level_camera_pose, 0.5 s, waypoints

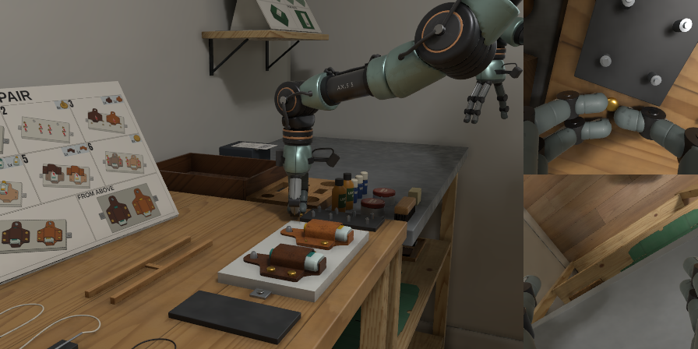R 606 173 1459, 0 100 0, -83 0 -56, 126, tips 0 -75 146, 12 74 147, -12 74 147. L 69 326 1057, -1 100 0, -14 0 -99, 3, tips 0 11 130, 12 -11 131, -12 -7 129. Base. Camera 326, 0 22 97, 100 0 0
R651543615500600500417500444126t500500500i500500500m500500500 L517581514499600500486500401003t500500500i500500500m500500500 B500500500

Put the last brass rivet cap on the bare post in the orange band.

L517571512500600500491500400000t500498499i500503498
